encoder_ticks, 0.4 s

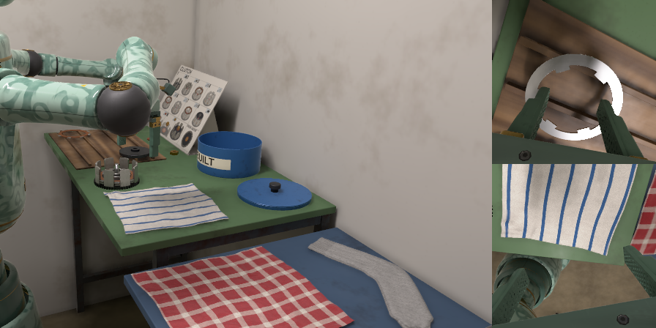R joints 100 46 -78 124 141 -125 96, 407 -176 187, 0 0 -100, 43 -90 0, 110. L joints 71 71 -64 70 113 -102 48, 487 569 43, 0 0 -100, 32 -95 0, 56. Torso joints 275. Base. Camera 146 -1289 537, 42 85 -32, 90 -42 7
3188,2573,1165,3454,3650,628,3142,110,2853,2851,1316,2846,3337,889,2598,56,275,0,0,2048

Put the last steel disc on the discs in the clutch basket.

3188,2573,1165,3454,3650,628,3142,110,2856,2885,1305,3097,3357,851,2760,61,275,0,0,2048
